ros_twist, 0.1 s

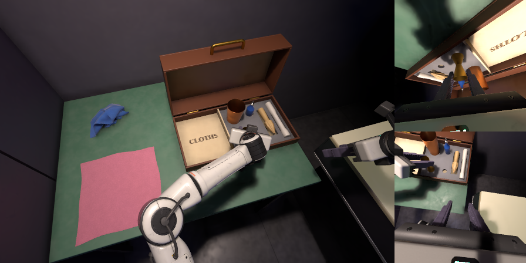R 518 -158 1021, 36 9 -93, 24 -97 0, 50. L 671 74 904, 66 -19 -73, 28 96 1, 39. Base. Camera 253 280 1584, 53 -1 -85, -3 -100 -1

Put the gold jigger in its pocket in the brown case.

right_twist: {linear: {x: 0.000, y: 0.000, z: 0.000}, angular: {x: 0.00, y: 0.00, z: 0.00}}
right_gripper: {position: 0.050}
left_twist: {linear: {x: -0.005, y: 0.003, z: -0.014}, angular: {x: -0.03, y: -0.04, z: 0.02}}
left_gripper: {position: 0.029}
cmd_vel: {linear: {x: 0.000, y: 0.000}, angular: {z: 0.00}}
